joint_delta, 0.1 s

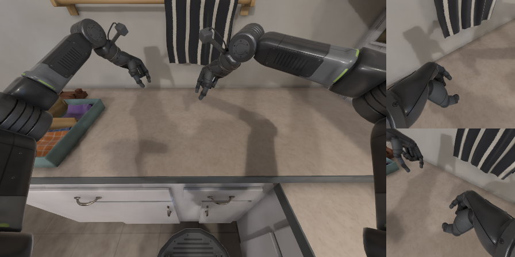R joints 113 31 -95 87 97 -58 56, 551 -23 182, -14 39 -91, 98 20 -7, 28, tips 15 17 124, 15 77 126, 6 44 75, -10 41 66, -22 39 59. L joints 98 34 -68 54 93 -76 18, 647 213 182, -14 -38 -92, -98 18 8, 28, tips 15 -17 124, 15 -77 125, 6 -43 74, -10 -40 66, -22 -40 59. Torso joints 302. Base. Head 0 42. Camera 94 1 431, 72 0 -70, 0 -100 0

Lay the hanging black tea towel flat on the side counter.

R495521498482491505550499t500499500i500500500m500500500r500500500l501500499 L495503501514483526596501t500500500i500500500m501500500r500500499l500500499 B500500500
